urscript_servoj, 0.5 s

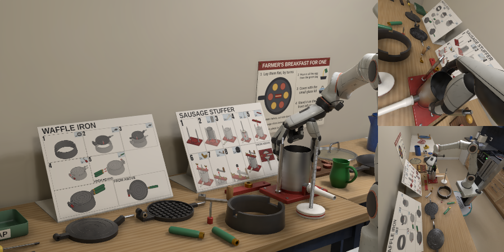R joints 35 15 95 16 81 -116, 570 -191 139, -2 1 -100, 72 70 -1, 97, tips 22 7 177, 34 126 178, 9 126 178, -14 60 80, -31 60 72. Torso joints 445. Base. Camera -680 1251 691, 77 -59 -24, -60 -80 4
servoj([0.6094, 0.2641, 1.6601, 0.2835, 1.4149, -2.0275])
rq_move(73)
set_thumb([0.022, 0.007, 0.177])
set_index([0.034, 0.126, 0.178])
set_middle([0.009, 0.126, 0.178])
set_ring([-0.014, 0.060, 0.080])
set_little([-0.031, 0.060, 0.072])
set_torso([0.445])
set_base([0.000, 0.000, 0.0000])

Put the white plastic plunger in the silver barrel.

servoj([0.6078, 0.2643, 1.6587, 0.2821, 1.4154, -2.0250])
rq_move(32)
set_thumb([0.022, -0.004, 0.177])
set_index([0.034, 0.136, 0.178])
set_middle([0.009, 0.137, 0.178])
set_ring([-0.014, 0.057, 0.091])
set_little([-0.031, 0.056, 0.081])
set_base([0.000, 0.000, -0.0001])
